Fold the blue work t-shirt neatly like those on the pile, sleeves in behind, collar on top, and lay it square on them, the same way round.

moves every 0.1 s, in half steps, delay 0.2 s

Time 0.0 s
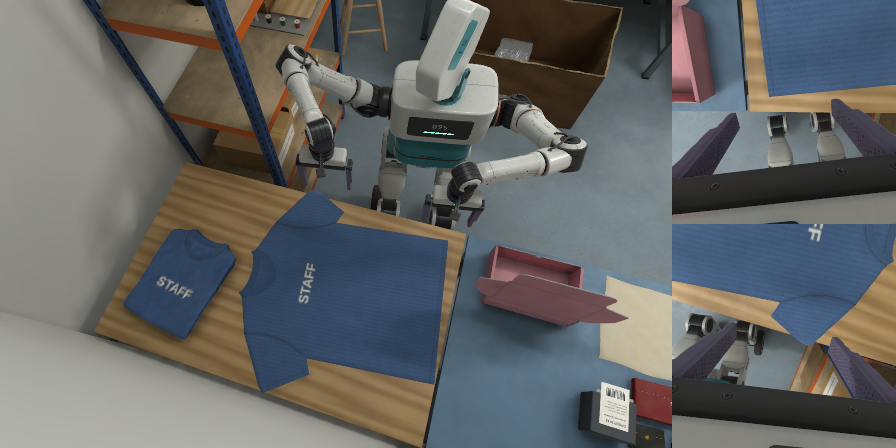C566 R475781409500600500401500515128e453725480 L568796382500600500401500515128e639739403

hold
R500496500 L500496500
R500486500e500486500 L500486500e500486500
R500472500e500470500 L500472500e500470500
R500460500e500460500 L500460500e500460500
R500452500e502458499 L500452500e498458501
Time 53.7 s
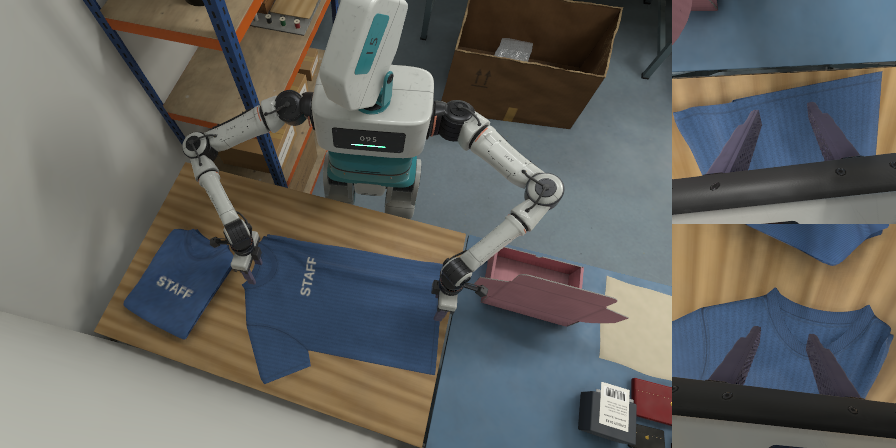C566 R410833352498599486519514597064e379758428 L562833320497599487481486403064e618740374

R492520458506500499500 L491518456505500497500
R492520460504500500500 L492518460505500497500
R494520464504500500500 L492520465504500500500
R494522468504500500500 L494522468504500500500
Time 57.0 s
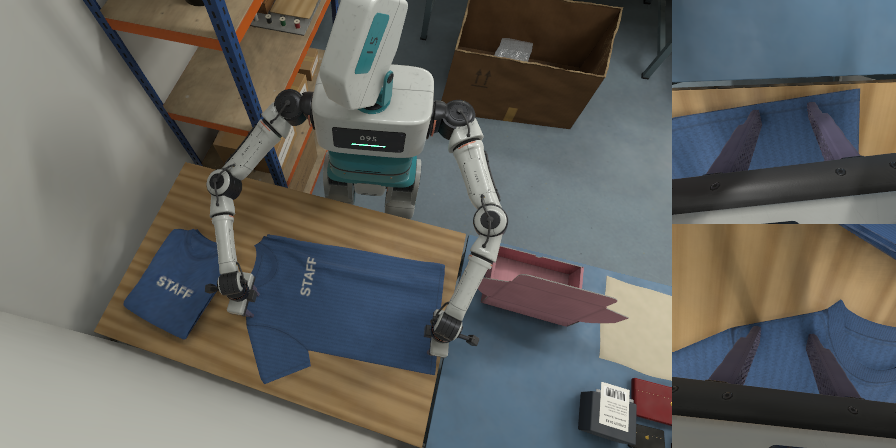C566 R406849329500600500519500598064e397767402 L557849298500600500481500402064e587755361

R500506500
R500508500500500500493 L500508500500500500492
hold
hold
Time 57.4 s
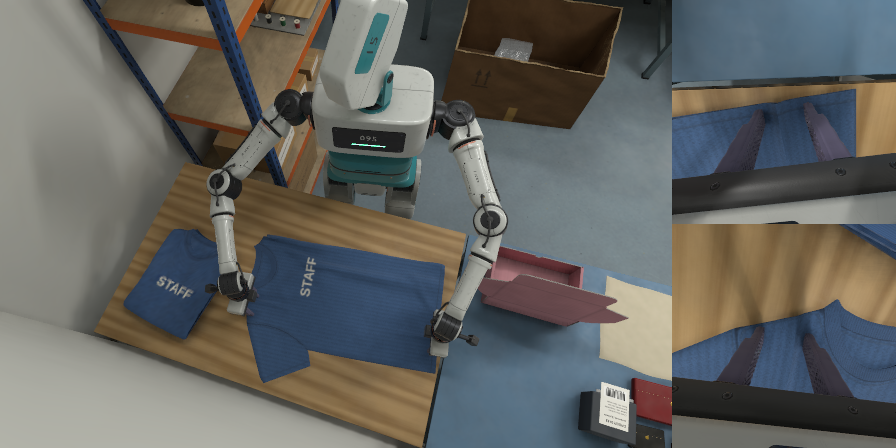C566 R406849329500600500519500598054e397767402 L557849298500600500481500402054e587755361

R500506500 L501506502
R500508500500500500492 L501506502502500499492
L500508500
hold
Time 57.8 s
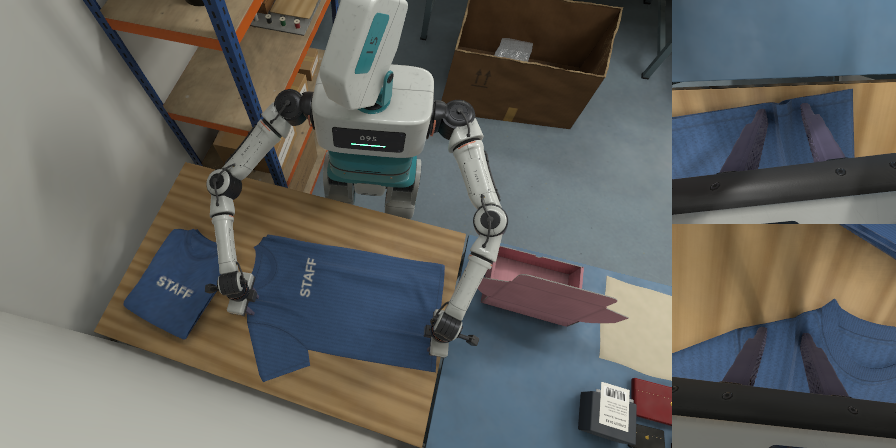C566 R406849329500600500519500598047e397767402 L557849298500600500481499402046e588755361

hold
R500506500501500502491 L500508500500500500492
R500508500
L501510502
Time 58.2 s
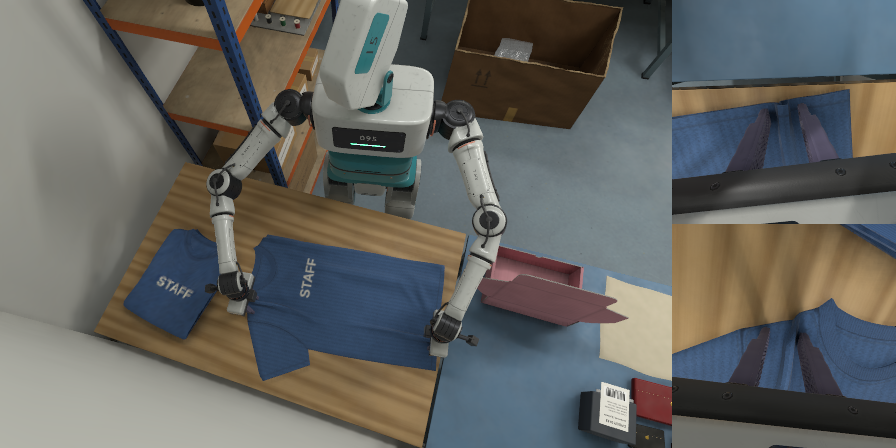C566 R406849329500600500519500598039e397767402 L557849298500600500481500402039e587755361

hold
R500508500500500500492 L501508502500500500492
hold
hold
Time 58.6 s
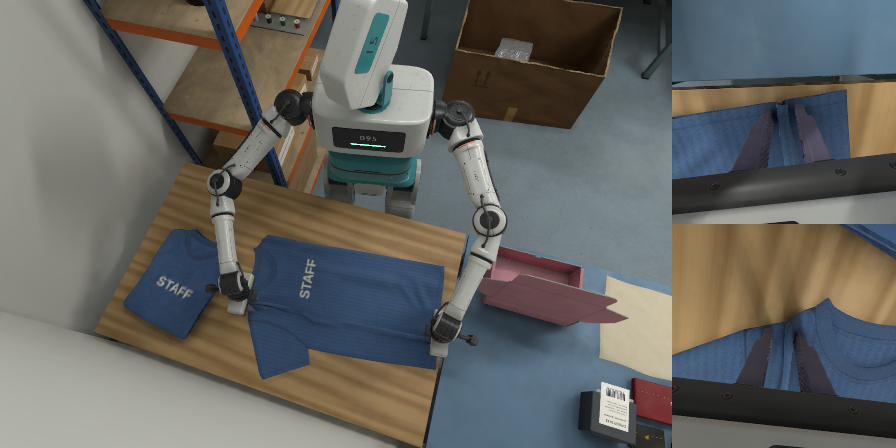C566 R406849329500600500519500598023e398767402 L557849298500600500481500402023e587755361

hold
R500508500500500500492 L502510499502500499491
hold
L501510502
hold
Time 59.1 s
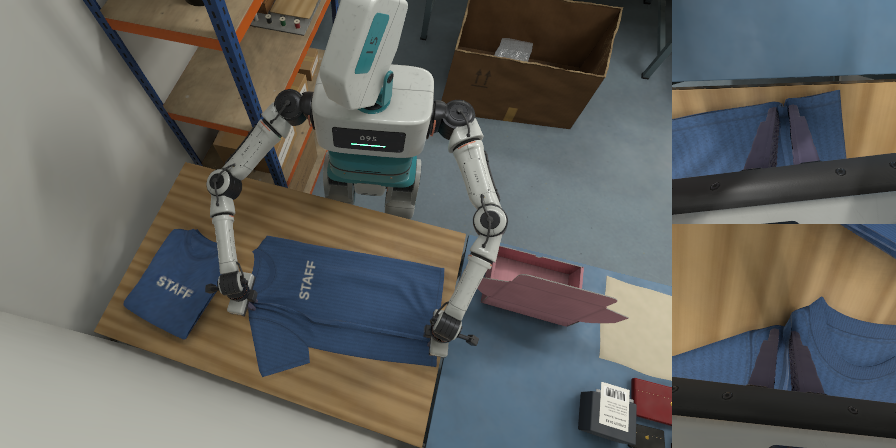C566 R406849329500600500519500598015e397767402 L557849298500600500481500402015e587755361

R498508501500500500493 L501508502500500500494
hold
L501510502
hold
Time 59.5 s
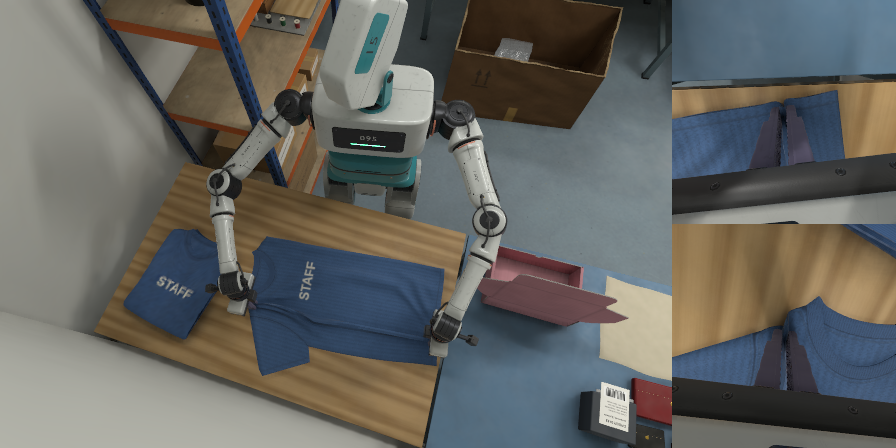C566 R406849329500600499519501598007e397767403 L557849298500600500481500402008e587755361

R498508501503500501495 L501510502500500500495
hold
hold
L503510501
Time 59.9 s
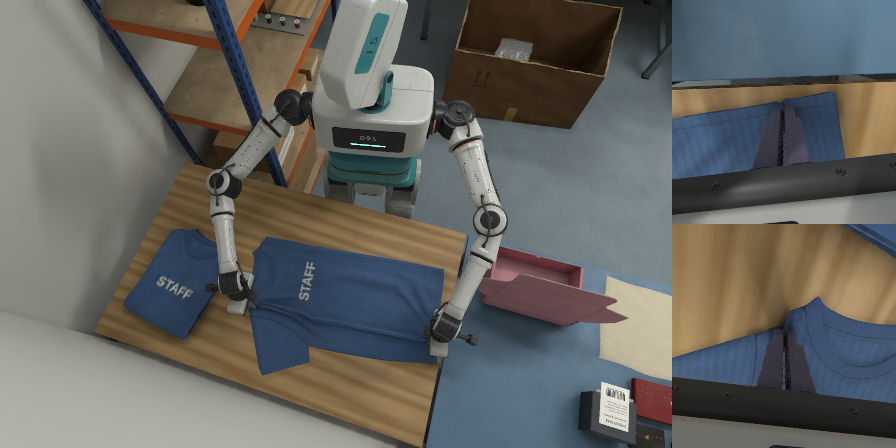C566 R406849329500600500519500598004e397767402 L557849298500600499481499402004e587755361

hold
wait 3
R500498507 L503502505502500499500
R501488513 L505492511
R502480515 L506482517
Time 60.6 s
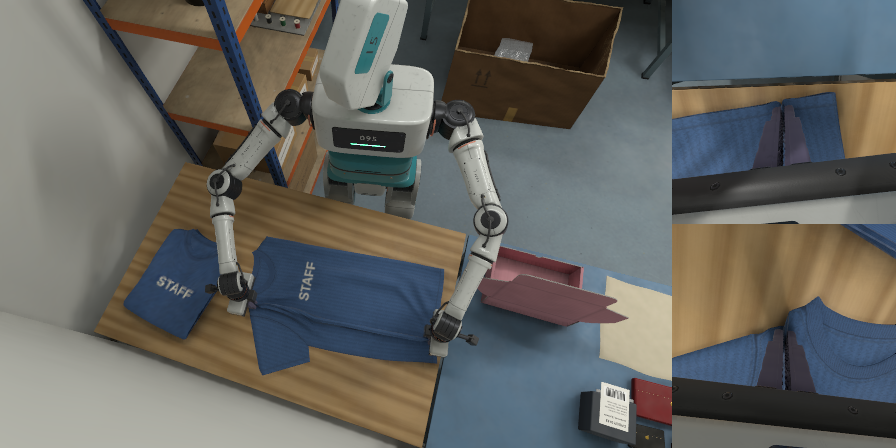C566 R406849329500600500519500598004e398767402 L557849298500600499481499402004e588755361

R502472515 L504472518
R503470520 L505470520
R504470521 L505470520
R502468522500502500500 L507470522
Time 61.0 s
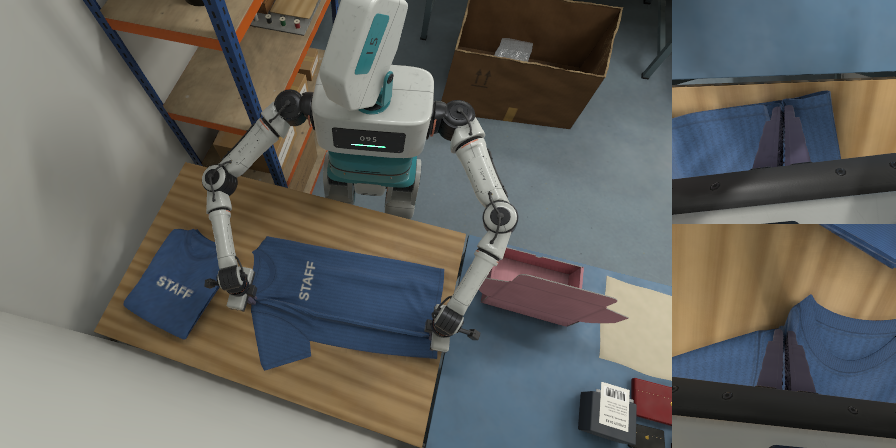C566 R406844333500600500519500598004e394765405 L558845301500600499481499402004e593752362

R503466524 L505466523
R504466526 L507466526
R504466526 L507464526
R505464527 L506464529
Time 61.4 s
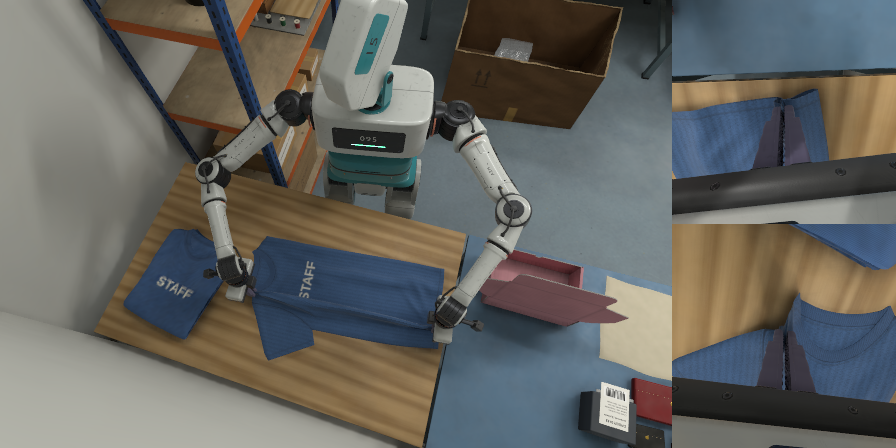C566 R407838337500600500520500598004e389762410 L559839306500600499481499402004e600747364

R505462530 L507464531
R506464532 L507464531
R507464534 L507462531503500501500
R507462534 L507462534
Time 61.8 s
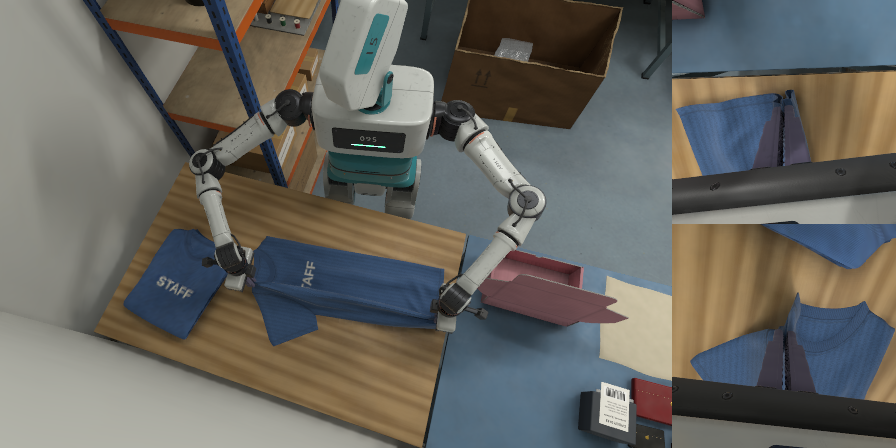C566 R408830343500600499520501598004e385759415 L561831312500600499481499402004e607742367

R505462535 L508464535
R506464536 L509464537
R507464538 L509464537
R507464538 L508464540
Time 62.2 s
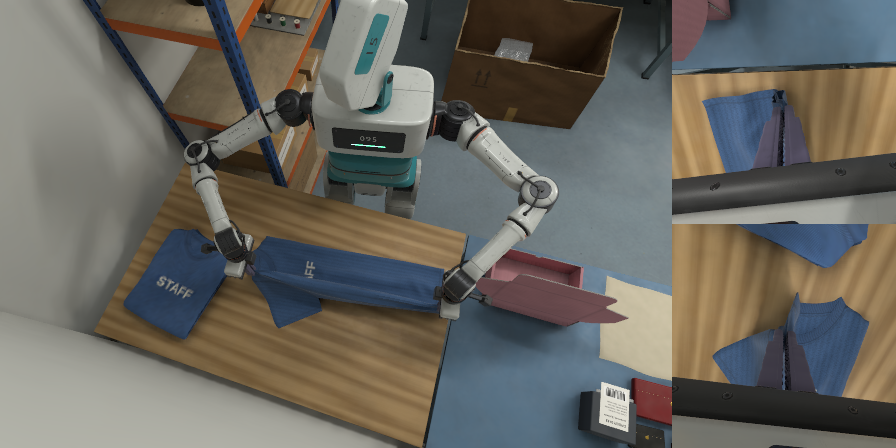C566 R410821352500600499520501598004e381756421 L562821320500600500481500402004e614737371

R507466538 L508464540
R508466540 L508466540
R507466541 L508468540
R507468541 L510468539
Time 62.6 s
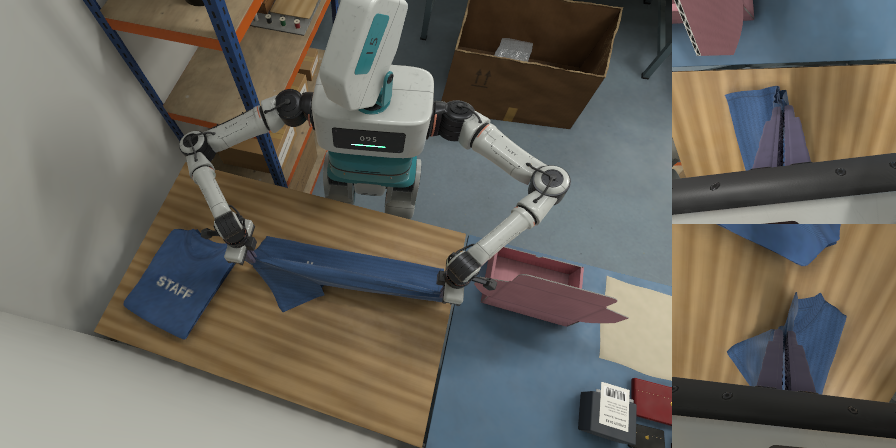C566 R411814359500600500520501598004e378753427 L564814328500600500481500402004e620734376

R507470541 L508470540
R508472540 L508472540
R507472538 L508472540e520486525
R507474538 L510474539
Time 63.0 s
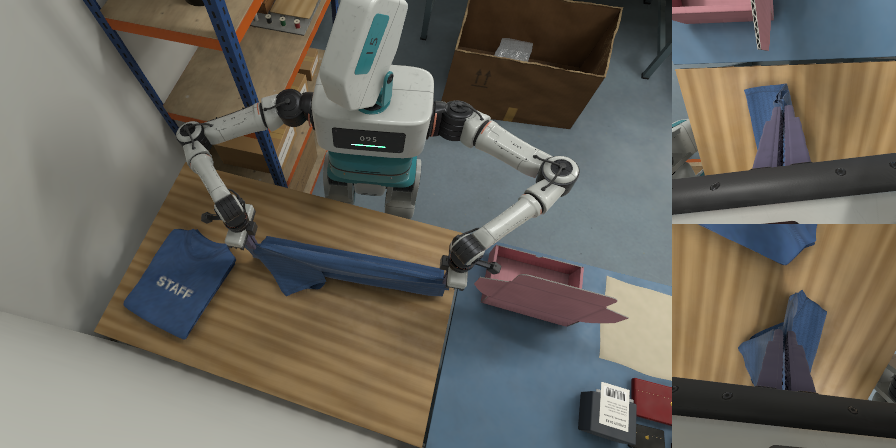C566 R413806369500600500520501598004e376749433 L566806338500600500481500402004e625732382

R507474538 L510476539
R507476538 L506476536
R506478536 L508478535
R507480534 L507480534
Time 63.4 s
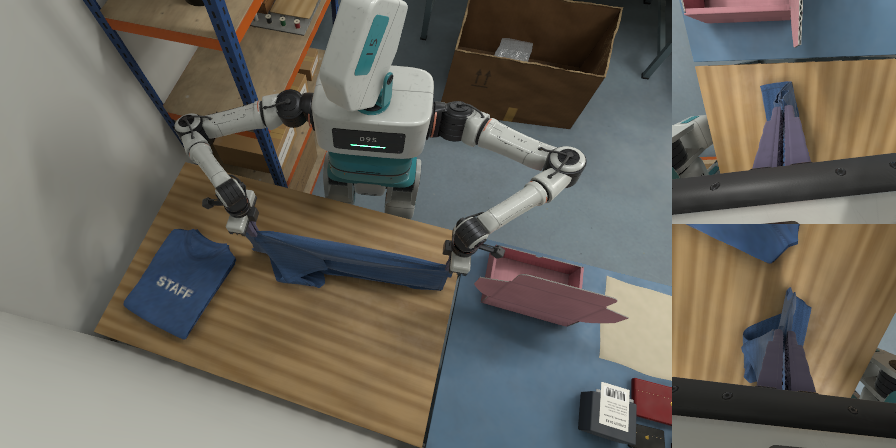C566 R415800378500600499520501598004e375747439 L568800346500600500481500402004e630730387

R506482532 L507482534
R506484532 L507482531
R506484529 L506484529
R504486526 L504486526502500499500
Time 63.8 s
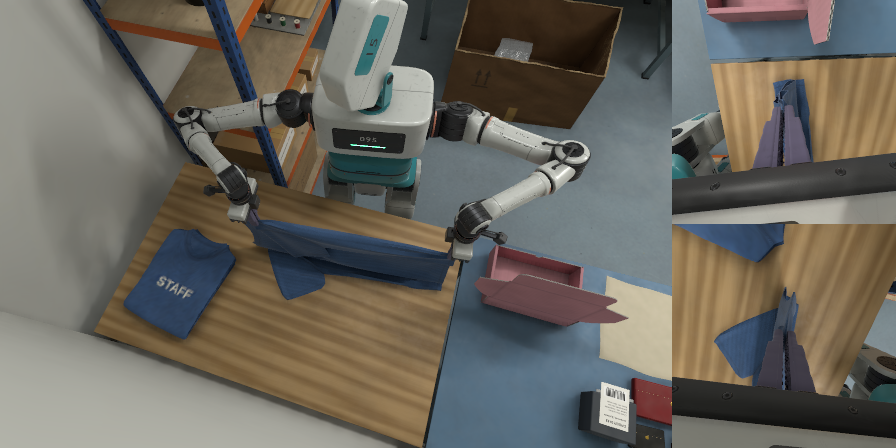C566 R416796385500600500520500598004e374745445 L569796354500600500481500402004e633730392

R504488521 L504490521
R503494512 L503494512
hold
R500500500
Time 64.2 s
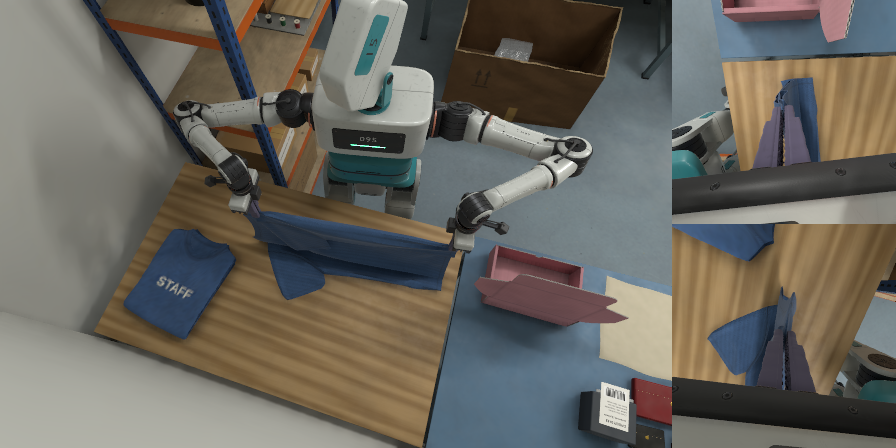C566 R417793391500600500520500598004e373743449 L570793359500600501481501402004e635730395

hold
hold
hold
hold
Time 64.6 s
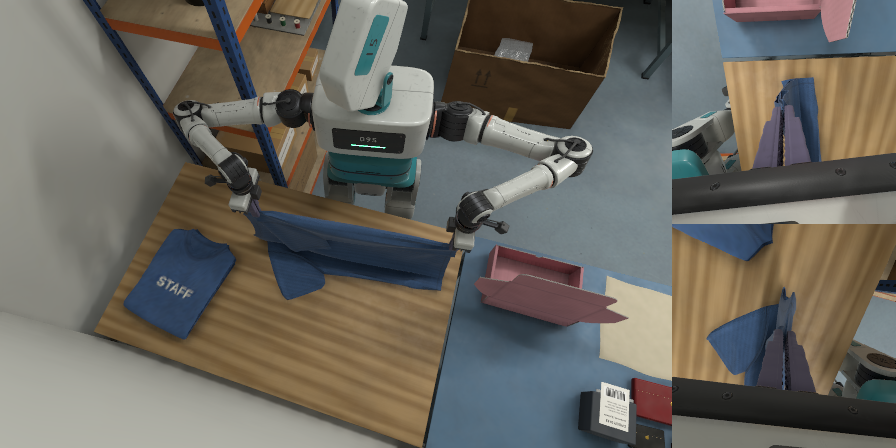C566 R417793391500600500520500598004e373743449 L570793359500600501481501402004e635730395

hold
hold
hold
hold
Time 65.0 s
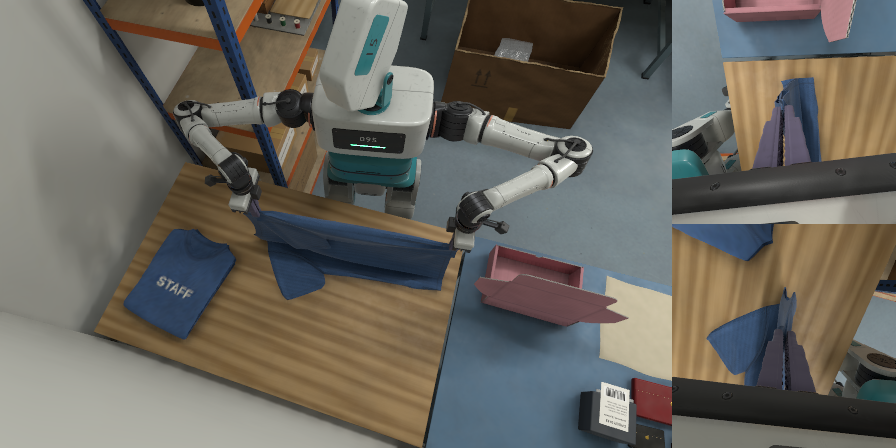C566 R417793391500600500520500598004e373743449 L570793359500600501481501402004e635730395

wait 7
R499502494 L501502494
R497506488 L500506488
R496508486 L496508486
R496510486 L496508486
R497510483 L497510483
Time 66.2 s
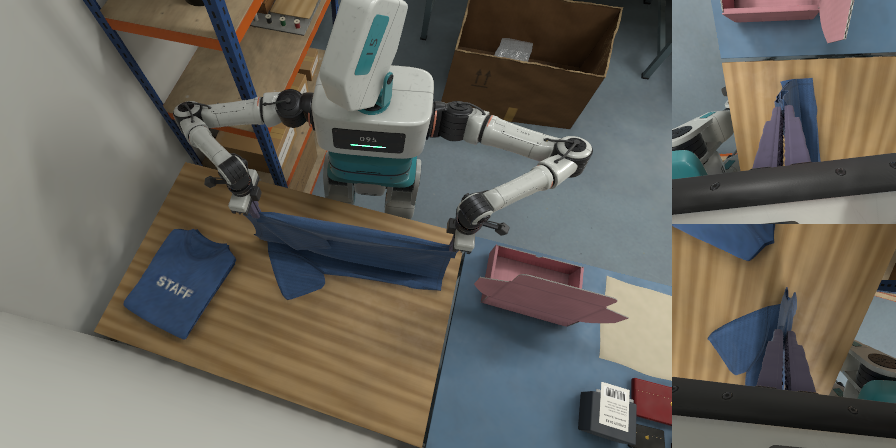C566 R417793389500600500520500598004e373744448 L570794358500600501481501402004e635730395

R497510483 L498512482
R496512482 L497512480
R495512480 L496512479
R496514479 L496514479
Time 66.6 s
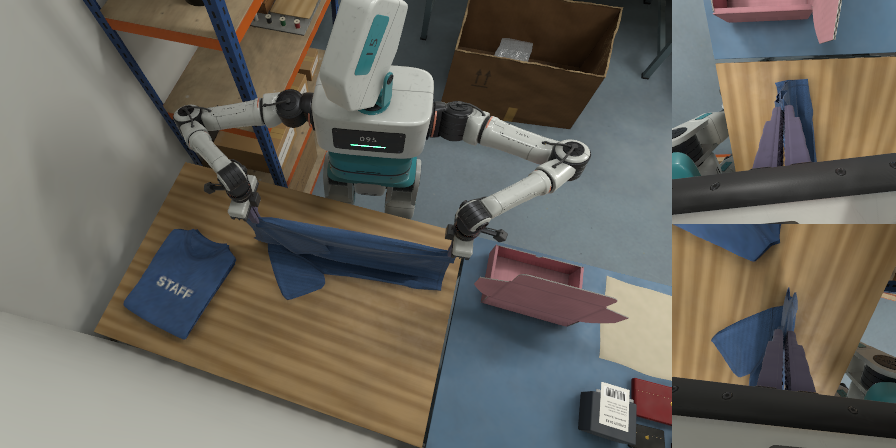C566 R416796386500600500520500598004e374745445 L569796354500600501481501402004e634730392

R496514479 L496514479e490496487
R495516477 L495514477500500500500e490494487
R495516477500500500500 L495516477
R494518475 L495518477
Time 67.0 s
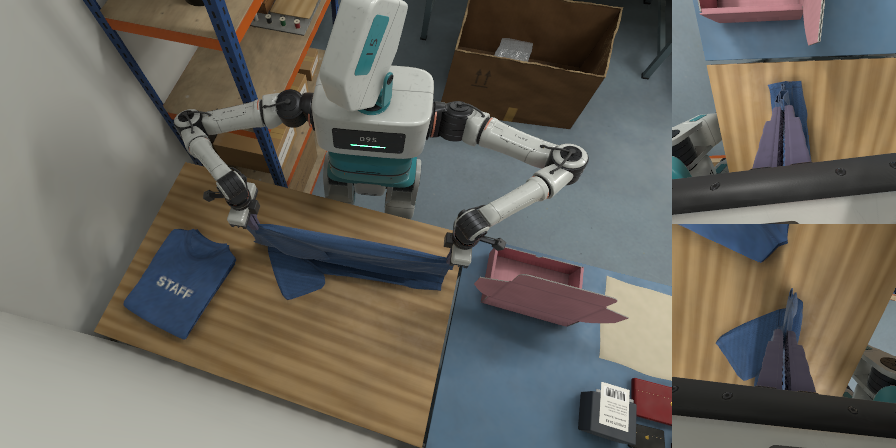C566 R416798382500600500520500598004e374746442 L569799350500600501481501402004e632730389

R494518475501500502500 L496520474500500500500
R494520475 L496520474502500499500
R495522473502500499500 L495520473
R493522474e504502483 L495522473
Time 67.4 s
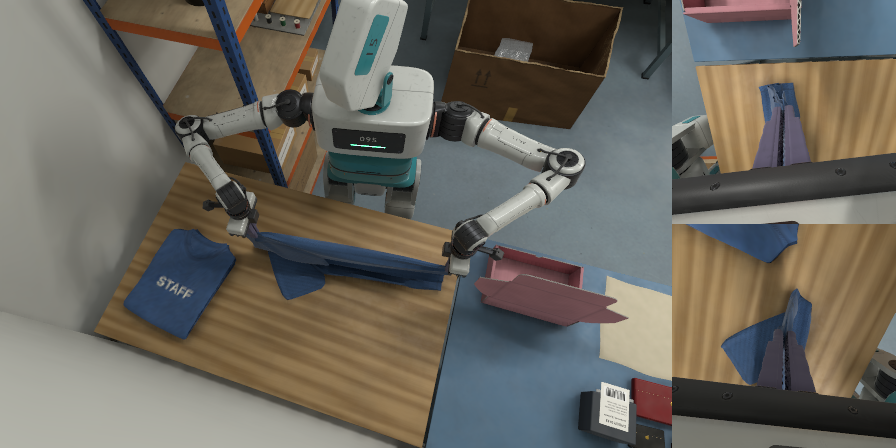C566 R415802377500600501520499598004e375748438 L567802345500600502481502402004e629730386

R495522473 L495524473500500500500
R495522473500500500500 L495524473
R495524473 L495524473
R495526473 L495524473502500499500
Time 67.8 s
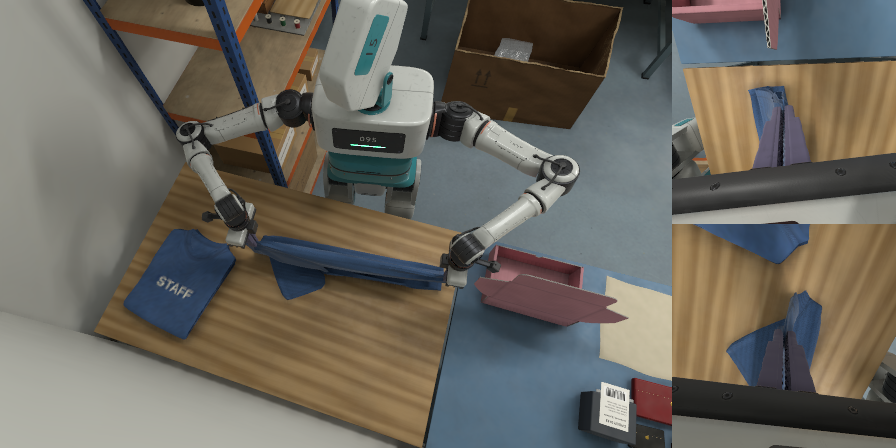C566 R413808370500600502520498598004e376750433 L566808338501600503481503402004e625732382

R495526473501500502500 L495526473
R492528472503500501500 L495526473
R495528473 L495528473500500500500
R495528473502500499500 L495528473502500499500
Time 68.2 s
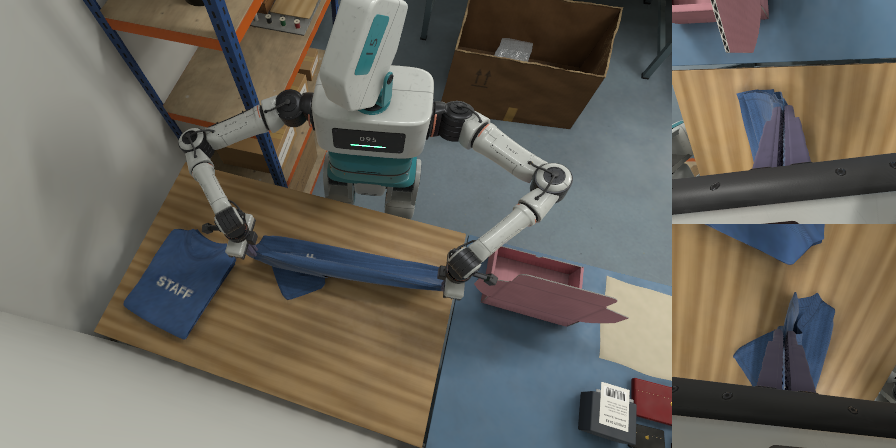C566 R412813364500600503520497598004e378752428 L565814332501600504481505402004e621734377

R495528473 L495528473
R495528473 L494530471502500499500
R493528474503500501500 L495530473
R493530474 L495528473503500501500
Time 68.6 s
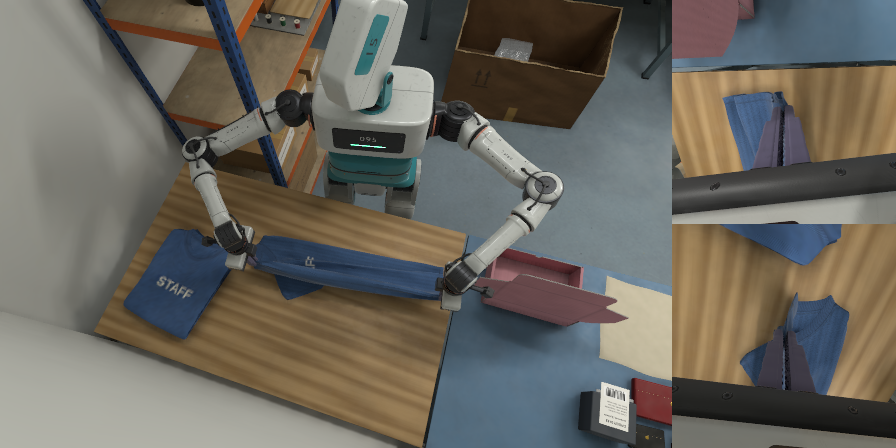C566 R411820358501600505520494598004e380755423 L564820326501600506481506402004e616736373

R495530473502500499500 L495530473
R496530474 L496530474
R494530475503500501500 L496530474502500499500
R494530475 L494530475
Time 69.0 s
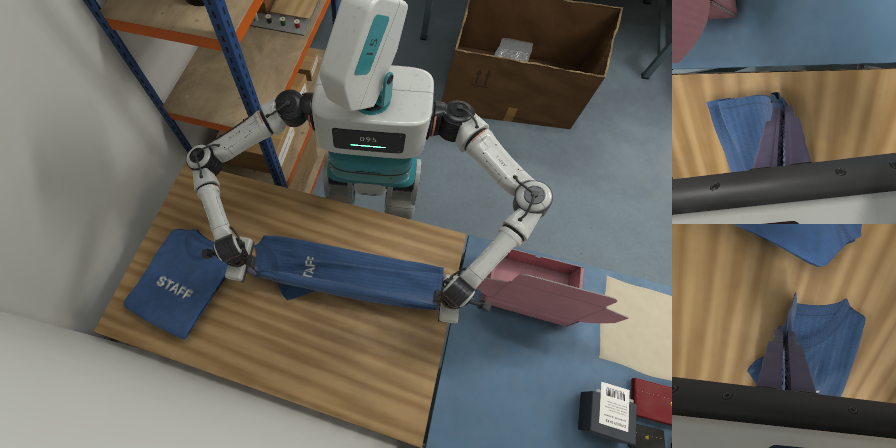C566 R410826352502600507520492598004e383758418 L562827320501600508481508402004e610740369

R494528475502500499500 L494528475502500499500
R495528477502500499500 L497528476
R496528479 L496528479502500499500
R496528479503500501500 L496528479
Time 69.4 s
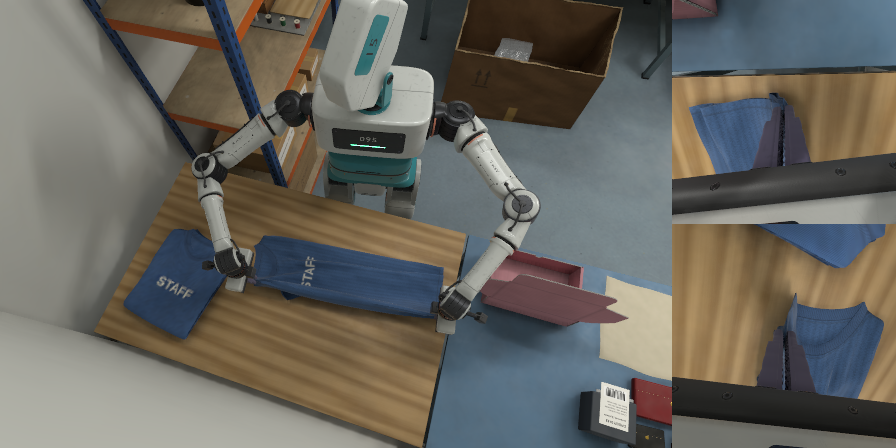C566 R408833346502600509520490598004e387761412 L561833315502599510481510402004e603744365

R495526480 L496526479502500499500
R496524482 L496524482
R496524482503500501500 L497524483502502499500
R497524483 L498522482
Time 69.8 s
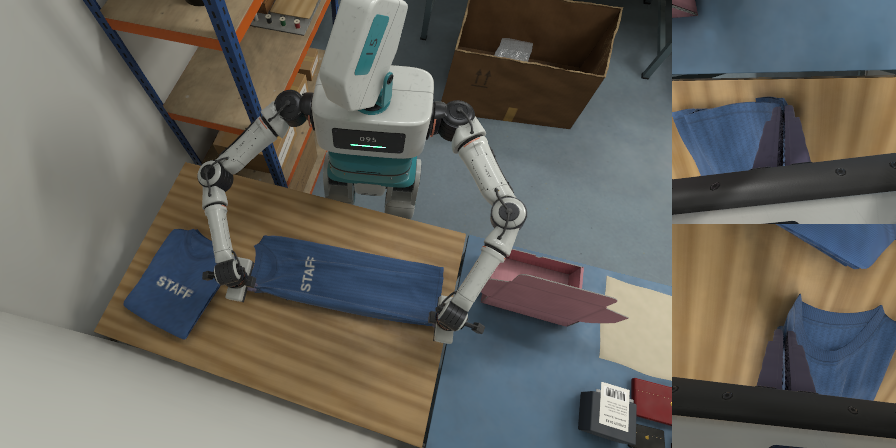C566 R408839341502599511520488597004e392763407 L561840310502599512481512403004e596749363

R497522483 L498522482502500499500
R497520488502500499500 L498520485
R498516489 L497516488
R499508494 L497510492
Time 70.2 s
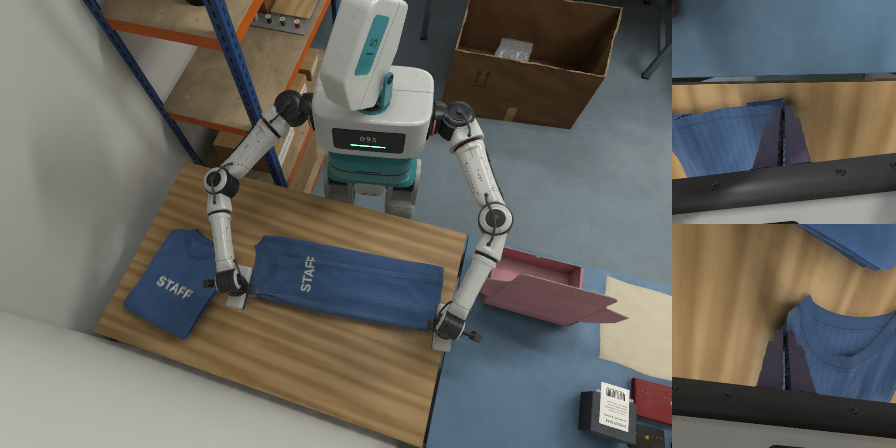C566 R407844338502599513520487597004e396765403 L560845306502599514480514403004e589753361

R499502498
hold
hold
hold
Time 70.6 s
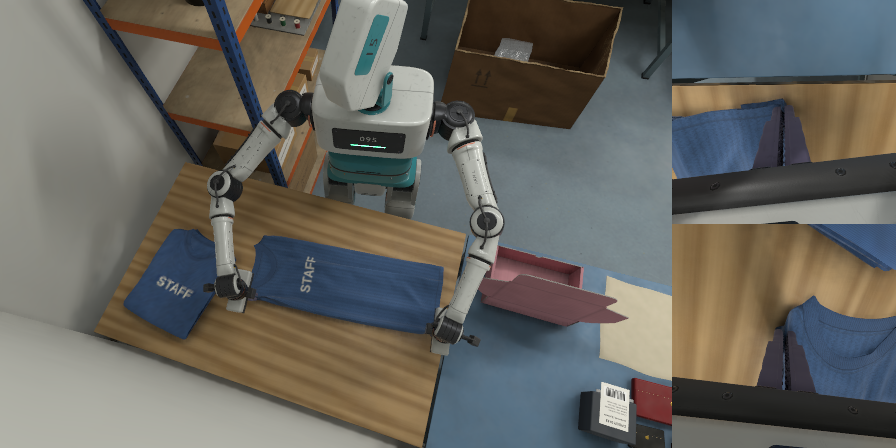C566 R406847336503599513520486597004e398766401 L559847304503599513481514403004e585755361

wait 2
R499492498 L501492497
R500486496 L501486494
R500482496 L500482493498500501500
R500482496 L499482494497500499500
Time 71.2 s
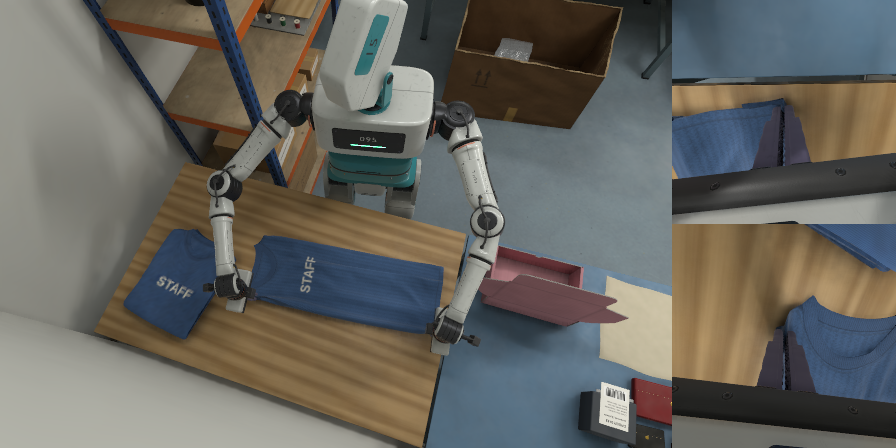C566 R406845336503599513520486597004e398766401 L559846304503599513481514403004e585755361

R497484495 L500484493496500500500
R497488495 L499488491
R499492494 L498492489497500502500
R499498494501498502500 L498498489496500500500
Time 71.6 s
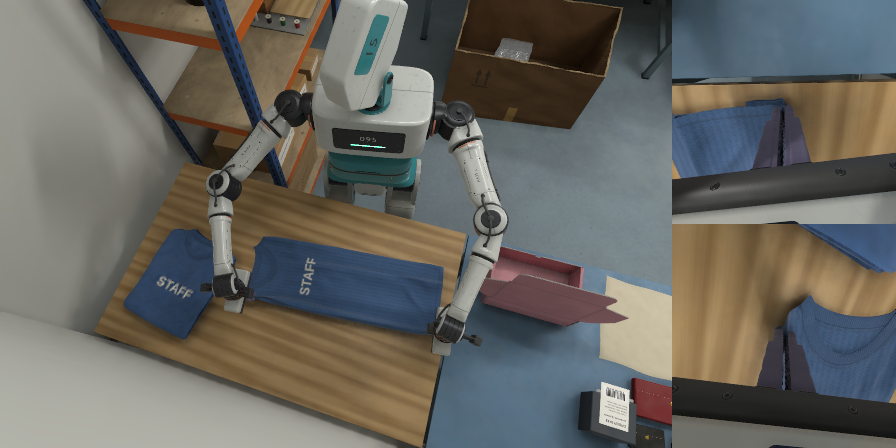C566 R406842335503599513520486597004e398764400 L559842302502599511481511403004e587753361

R499506494 L499506491
R499510494 L499510491497500499500
R498516497 L499514491496500500500
R498518497 L500518493496500500500
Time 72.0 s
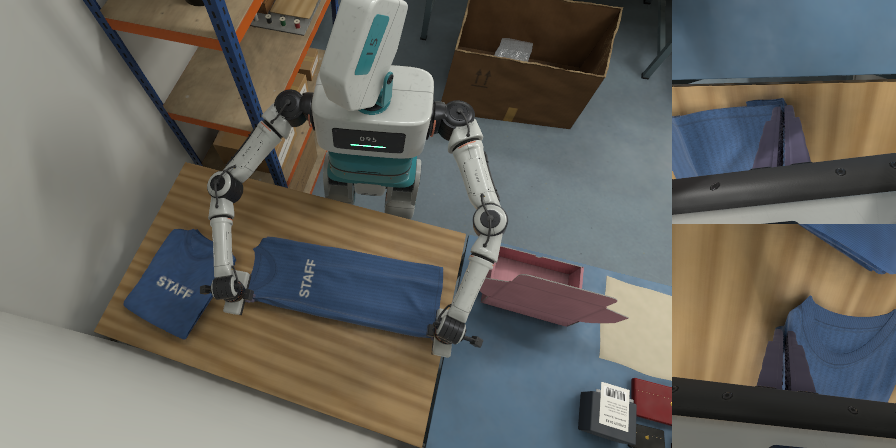C566 R406842333502599514519486597004e400764398 L559842300502600509481509402004e586753360

R498518497 L501520494
R498516497 L499518494497500499500
R499510498 L500510496
hold
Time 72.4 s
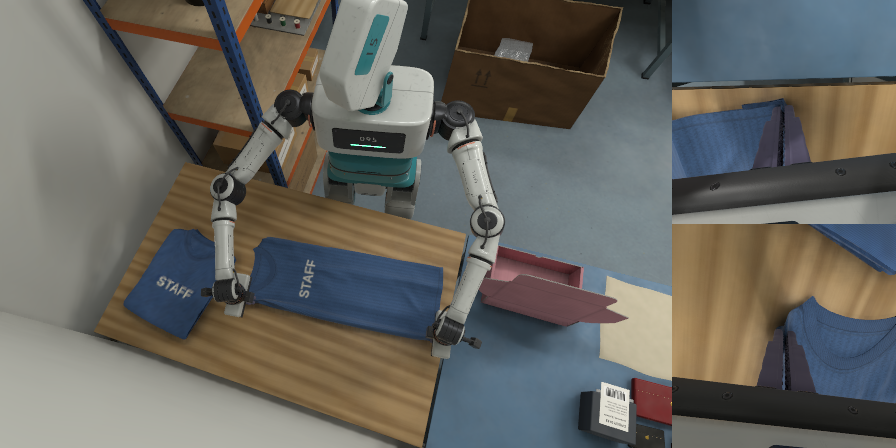C566 R405846333502599514519486597004e401765397 L559846299501600506481507402004e585755361

hold
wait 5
R500500496500500500512 L501500497500500500512
R497500492500500500524 L499500494500500500524
R497498488 L497498492
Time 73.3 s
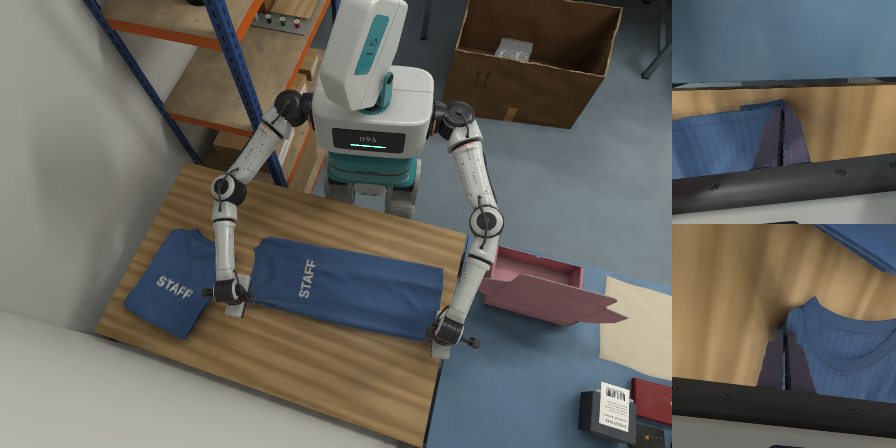C566 R405847332502599514519486597004e402766397 L559847298501600505481506402004e585755361

R499496487502500499536 L496496490500500500523
R500496488 L496496490
R498494489500500500507 L497494492500500500506
R498488489 L499490494
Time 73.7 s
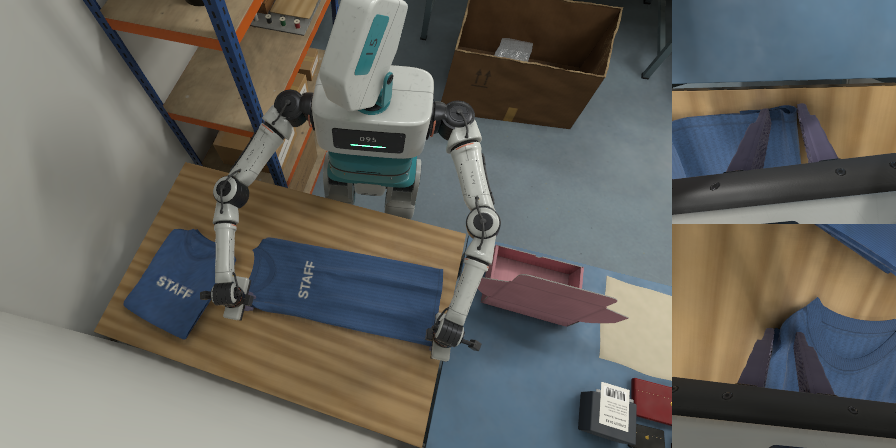C566 R405846330503599514519486597039e405765394 L558846297501600505481506402039e582756360

R499484494498500501506 L499484494500500500506
R501476497 L501476497
R499468503500500500506 L501466502500500500506
R503456512 L504456510
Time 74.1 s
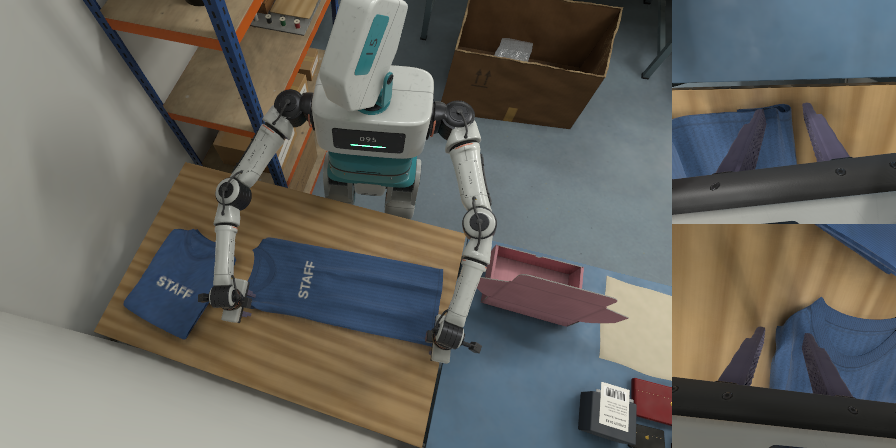C566 R405844328503599514519486597052e406764393 L558844295501600506481506402051e580755360

R504452518 L502452515
R501468513 L502468511e523472502
hold
hold
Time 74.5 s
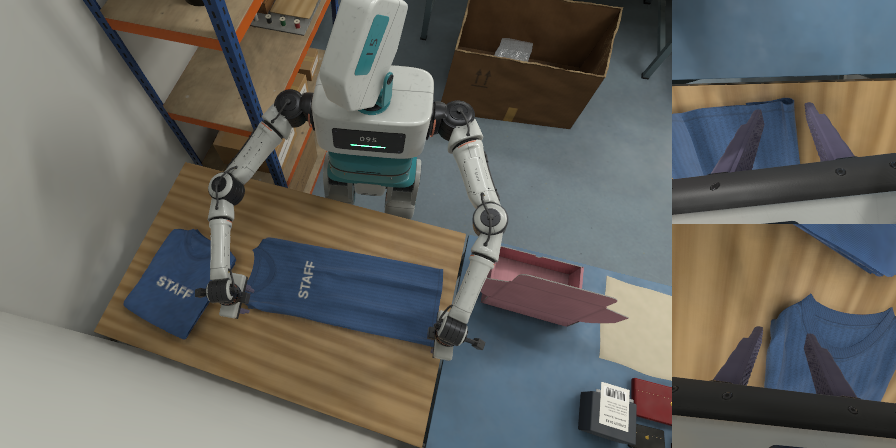C566 R405835330502599513519486597058e401760396 L558835297501600505481505402057e587749360

hold
R506494501501508502500 L494494506500492500500
R509486499499516503500 L487488510500484500500
R512482497498520501500 L486484511499480498500
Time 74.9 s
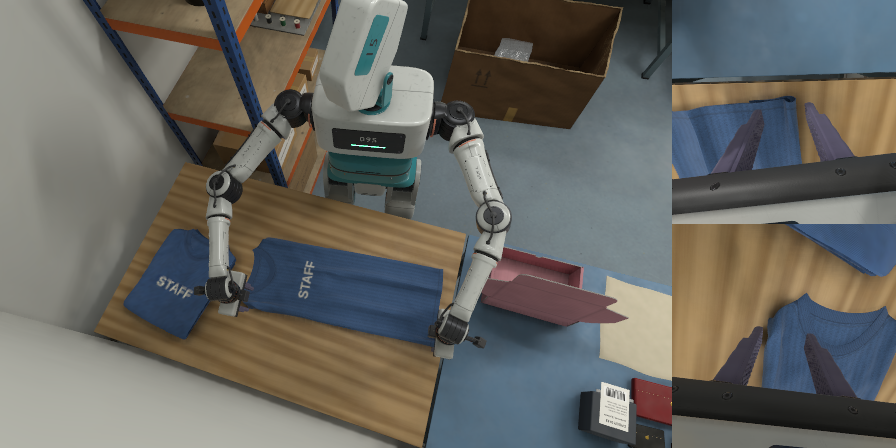C566 R405834331503599514519486597058e400760396 L558834297501600506481506402057e587748360

R512482497498522501500 L483484515499478498500
R514480496498524501500 L479482520500476500500
R518478496498526501500 L477482524500474500500
R523480495499528503500 L475482525500472500500
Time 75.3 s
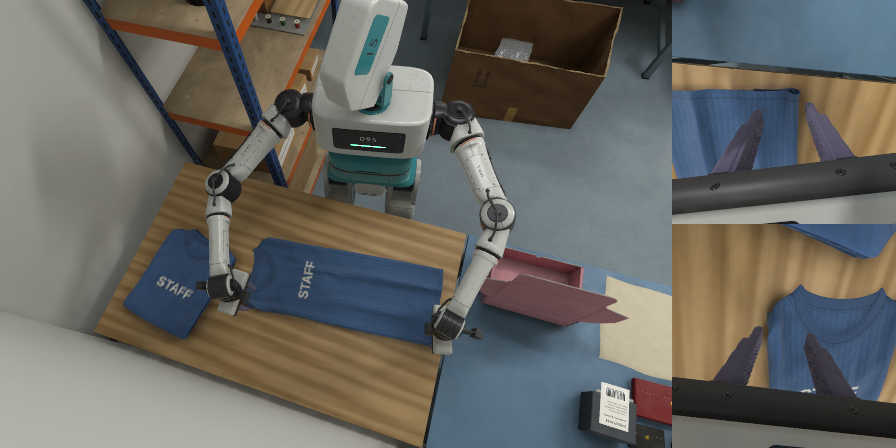C566 R407830331503599513533487594058e400759397 L555831300501600505495505400057e589745360

R526480496499530503500 L470482528500470500500
R529480494498532504500 L469484533500468500500
R531480493498534504503 L467484537500466500503
R538480493498534501500 L464484541500466500500
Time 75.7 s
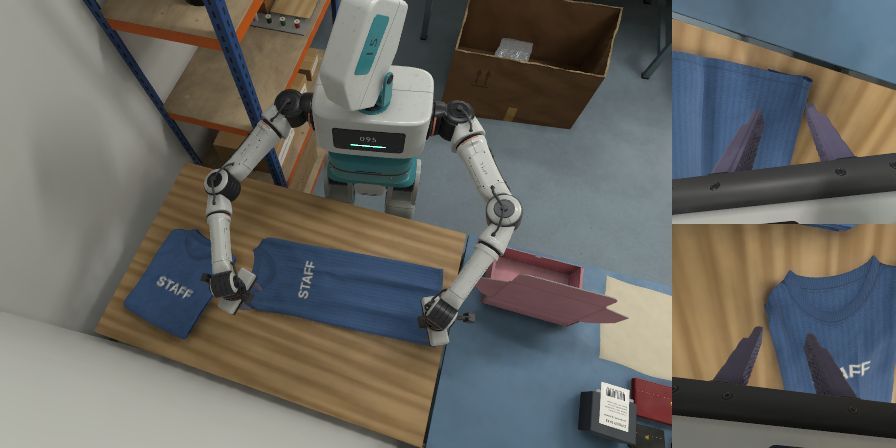C566 R412826329504599511552489584058e399758397 L549827305500600505517504401057e592742361

R541482491498534501500 L461484543499466498500
R544482491498536504500 L459486547499464498500
R549484491498536504500 L455488552500464500500
R552486489498536501500 L454490555500464500500
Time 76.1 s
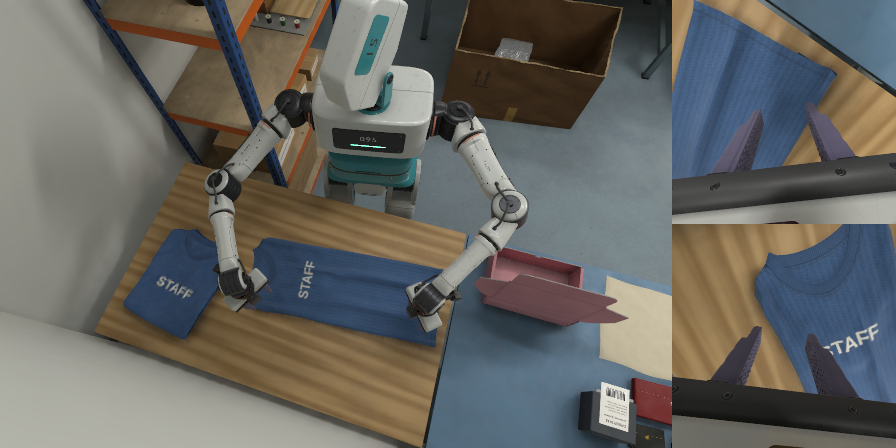C566 R420821328504600508573491568061e400757395 L541823314500600503541503409060e595738362

R554488488498536501500 L452492558500464500500e493480500
R558490487497536502500 L451492561500464500500e487478499
R561490488498534504500 L450494564500464500500
R563492487499534503500 L450496567500466500500
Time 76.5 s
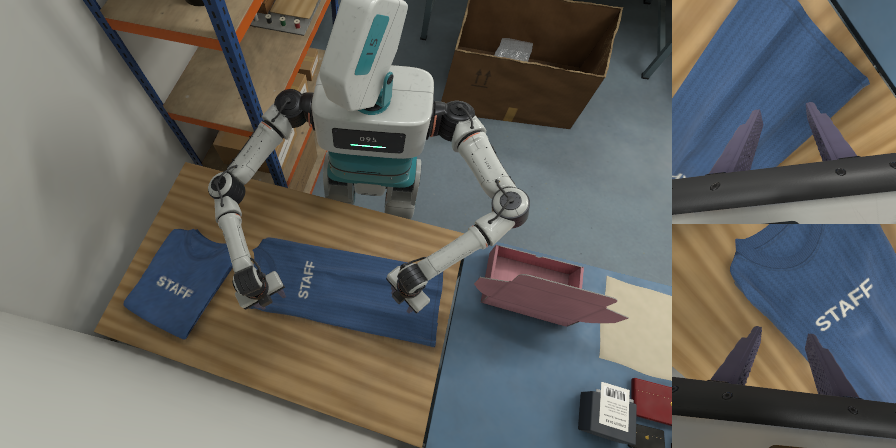C566 R431818326504600506589494545061e404757393 L531821326500600502565502424060e594734362

R563494487498534501500 L450496567500466500503
R563496487497532502500 L447498566500468500500
R563496487498530504500 L449500565500468500500
R561498488499530503500 L452502563500470500500
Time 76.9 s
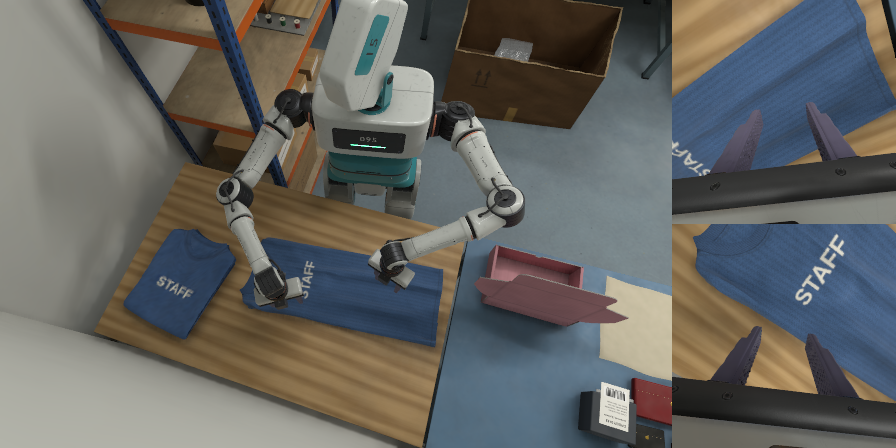C566 R445816323503600503598496520061e411757388 L520820341500600501583501444060e589731361

R561500488498528501503 L454502562500472500500
R557500490498524501500 L455502561500474500500
R553500491497522502500 L459504556500476500500
R547502489497520502500 L462504549500480500500
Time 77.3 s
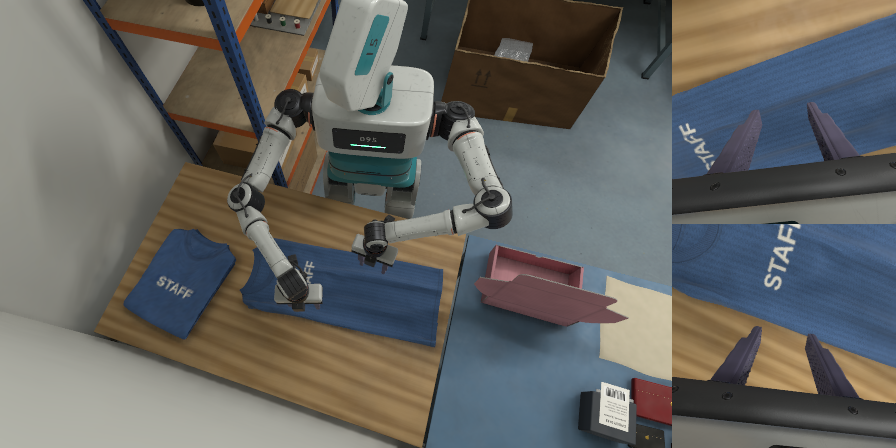C566 R459816320502600502600499497061e420757383 L509820355500600500593500464063e580729360

R541502491498518501500 L468504543500484500500
R526500496 L483502525500490500500
L495500508
R500500500500500500500 L500500500
